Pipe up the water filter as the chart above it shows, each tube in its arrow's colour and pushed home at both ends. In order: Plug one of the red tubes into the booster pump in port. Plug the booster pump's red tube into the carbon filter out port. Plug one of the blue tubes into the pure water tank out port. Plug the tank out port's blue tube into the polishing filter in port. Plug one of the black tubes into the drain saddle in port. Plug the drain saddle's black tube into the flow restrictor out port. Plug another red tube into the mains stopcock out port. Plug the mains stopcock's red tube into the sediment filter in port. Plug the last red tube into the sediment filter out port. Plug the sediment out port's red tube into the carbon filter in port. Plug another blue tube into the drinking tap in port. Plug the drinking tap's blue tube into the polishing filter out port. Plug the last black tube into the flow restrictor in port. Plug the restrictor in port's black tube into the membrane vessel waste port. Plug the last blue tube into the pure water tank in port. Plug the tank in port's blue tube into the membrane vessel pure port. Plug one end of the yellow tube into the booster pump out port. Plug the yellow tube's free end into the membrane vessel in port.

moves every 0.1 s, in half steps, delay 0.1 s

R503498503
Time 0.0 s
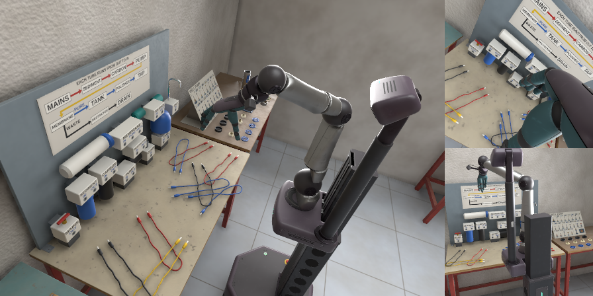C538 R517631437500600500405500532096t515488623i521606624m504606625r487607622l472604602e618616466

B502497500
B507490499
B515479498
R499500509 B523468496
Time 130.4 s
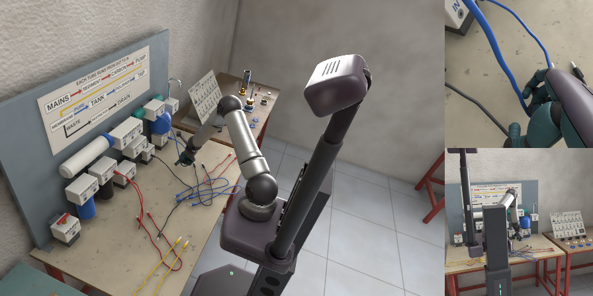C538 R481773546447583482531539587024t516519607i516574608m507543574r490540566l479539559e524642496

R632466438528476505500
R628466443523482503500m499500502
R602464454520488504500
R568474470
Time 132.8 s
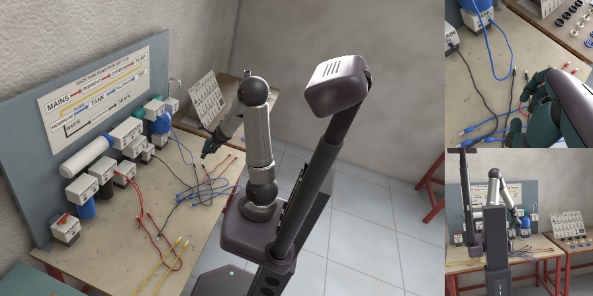C538 R507727518467592481502521598015t517525606i517568607m506543574r491540566l479539559e539602451

R489452426505474482500e507476398
R488456420507474481500e522478402
R487460418507474481500e534480410
R485468417508474483500e541484420
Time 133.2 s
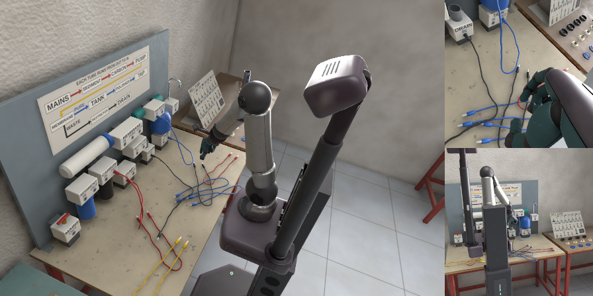C538 R505720507479596480491518598016t517525606i517569607m506543574r490540566l479539559e540599436

R480478417508472488500e546488436
R478486418507472490500e549490447
R478490416507472492500e550492456
R473498407508472494500e552492465
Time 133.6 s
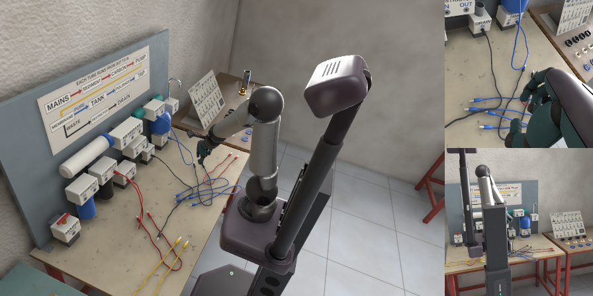C538 R503717494487598482479515597016t517525606i517569607m506543574r490540566l479539559e547597427

R468508394508468499500e549494472
R462522381507464506500e531498471
R456542368504460514500
R449562363502458523500e440514459
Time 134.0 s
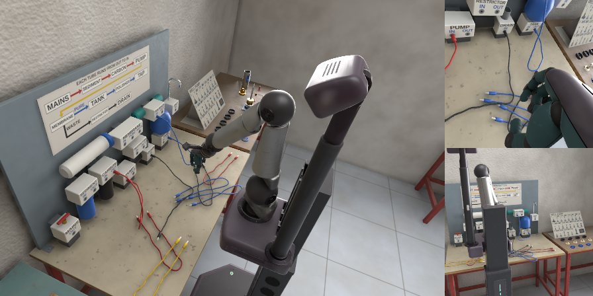C538 R497719478489598484462511592016t517525606i517569607m506543574r490540566l479539559e552596422

R448584365498460529500e373532452
R447604372492462532500e310562447
R450626384486464533500e261600471
R452642399483466532500e237640515
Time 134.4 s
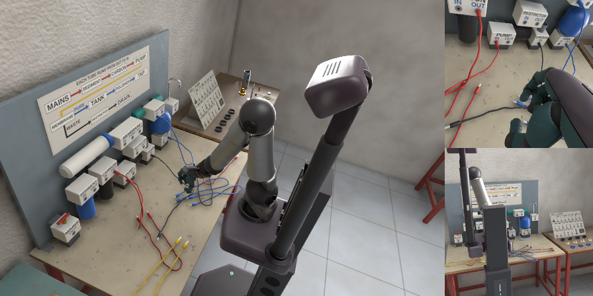C538 R488733459478596481443503582016t517525606i517569607m506543574r490540566l479539559e529603413

R459658418483470530500e239674569
R462666436482476528500e266700614
R466674454482482523500e303724617
R469674470485486520500
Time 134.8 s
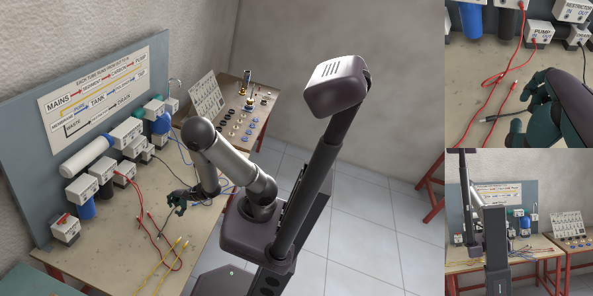C538 R481756447470590470431501572016t517525606i517569607m506543574r490540566l479539559e493630423

R477652482
R485622491
R492576497
R496540502499500503500
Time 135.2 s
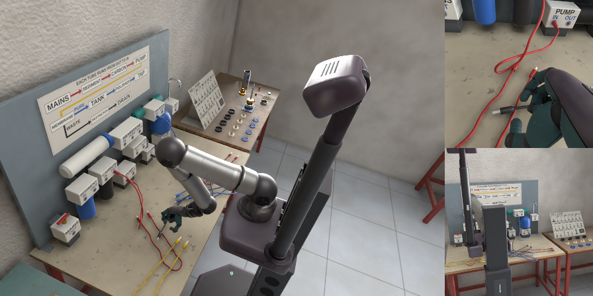C538 R477777444466587465428500570016t517525606i517569607m506543574r490540566l479539559e479656431

hold
R501506502
hold
hold
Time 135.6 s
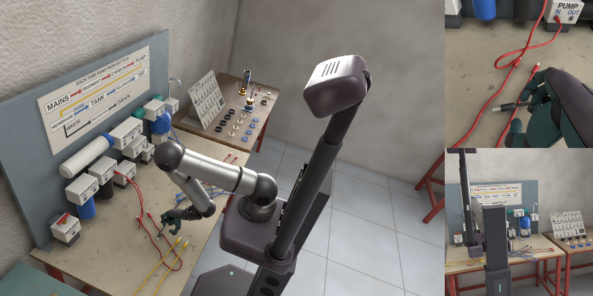C538 R477779444465587464428500570016t517525606i517569607m506543574r490540566l479539559e478659432

R477516497
R454534496498498501500
R445550494498496501500
R454554496e490542492
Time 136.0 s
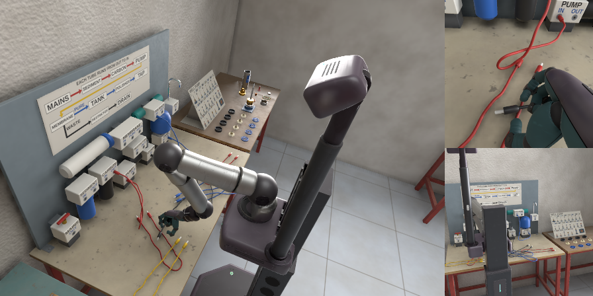C538 R472783444465587464428500569016t517525606i517569607m506543574r490540566l479539559e478661432

R472550497
R488542499
R497532499
R500524500
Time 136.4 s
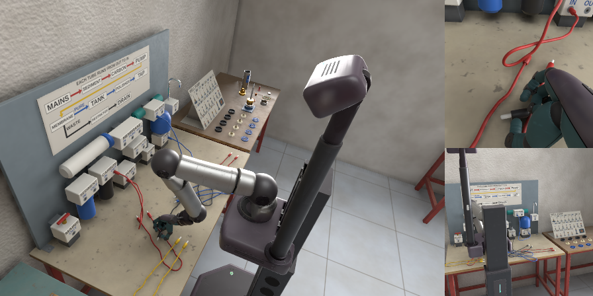C538 R468790443466586463427501568016t517525606i517569607m506543574r490540566l479539559e476667431

R501514502
hold
R503504501
Rm501500501
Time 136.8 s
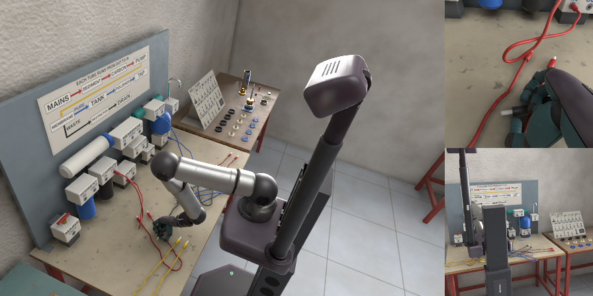C538 R468791443466587463427500568016t517525606i517569607m506543573r490540566l479539559e476669431

Rr501501500
hold
Rt500502500i500498500
Rt501505500i501495500
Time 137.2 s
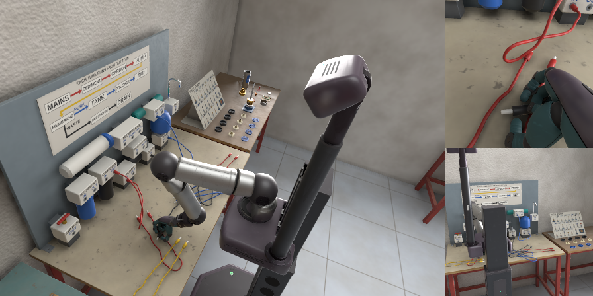C538 R468791443466587464427500568015t517525606i517568607m507543574r490540565l479539559e476669431

Rr500500501
R503502501498498501500i501495500
Rt500502500i500495500
hold
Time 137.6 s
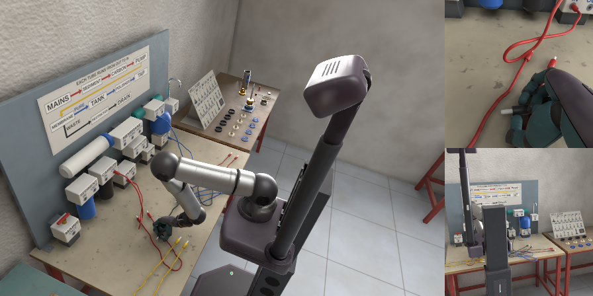C538 R468791443466587463427500568007t518530606i518562608m507543574r490540566l479539559e476669431

R503502501498498501500t500502500i500495500
Rt500500499i500498499
Rt502515493i503486492m499500498r500501498l500500499
R501502502500498500500t504527483i506476481m500500497r500500497l500500497
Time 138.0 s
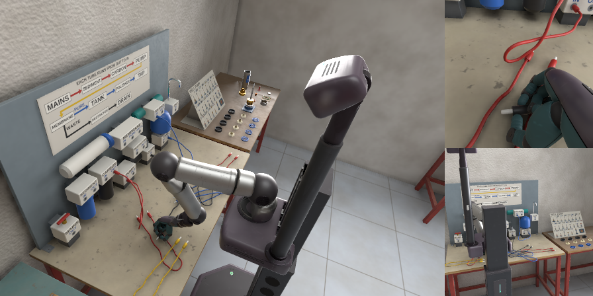C538 R468791443466587463426500567004t517531606i519559607m507543573r490540565l479539559e476669431

Rt505533477i507472476m500500497
R503502501497496499500i505473479m500500497r500500497
Rm500500497r500500497l501501498
Rm500500497l501501498
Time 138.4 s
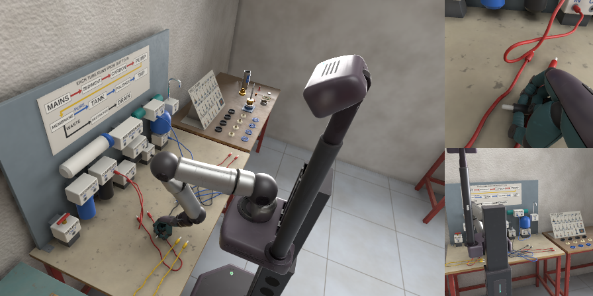C538 R468792443467587463425500566000t518536605i519557606m506543569r491540562l479539556e476669431

Rt505530477i507472478m500500497r500500497l501501498
Rt505530476i507471477m500500497l500500498
hold
Rt505530475m500500497r499501497l500500498
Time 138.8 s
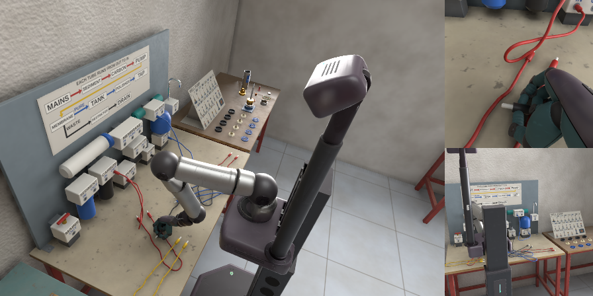C538 R468792443467587462425500566000t518537606i519558606m507543565r491540560l479540554e476669432

hold
hold
R503494501m500501499r500501498l500501499
R503486501
R503468501
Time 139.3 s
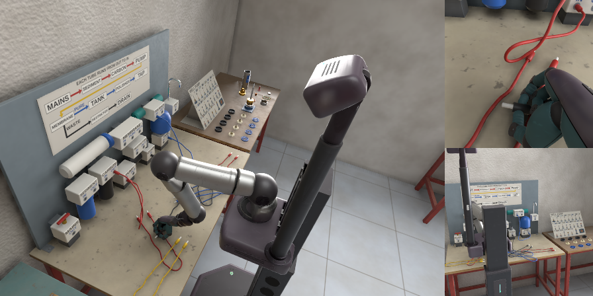C538 R468791443467587462425501566000t518537606i519559606m507544563r490542557l479541552e476668432

R504450500
R523424498500502500500
R544402500499506498500e527408492
R564378515496514495500e541378503
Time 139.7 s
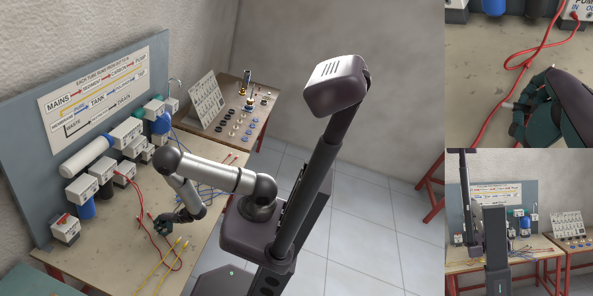C538 R470782443467587462425501567000t518537605i518559606m507544563r490542556l478541551e478659431

R572360538492524493500e565350519
R566354569487536491500e593324541
R553360599484546488500e622314553
R536372624481552487500
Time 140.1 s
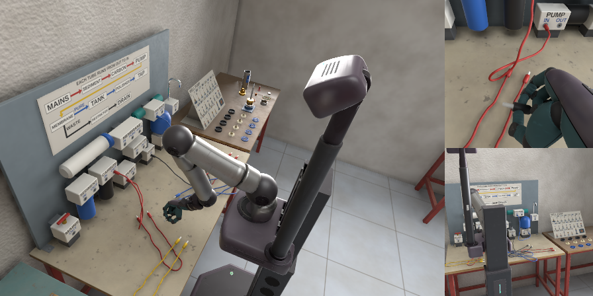C538 R479761451465586463437507577000t518537605i518559606m507544563r490542556l478541551e489635436

R521386640479556487500
R506400655477558488500
R493414665477558488500
R481428673478560490500
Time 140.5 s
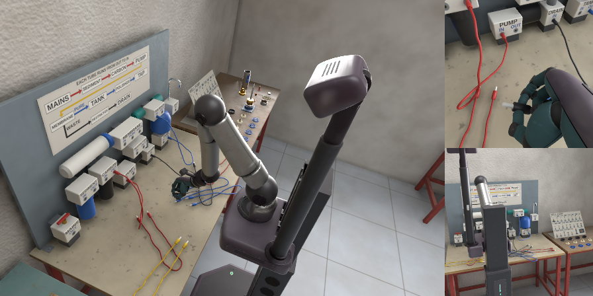C538 R481745473460584463462521590000t518537605i518559606m507544563r490542556l478541551e513613445

R473440674479558492500
R468456659481552493500e586484584
R467468637483544497500e575500594
R468480620486538498500e579514607
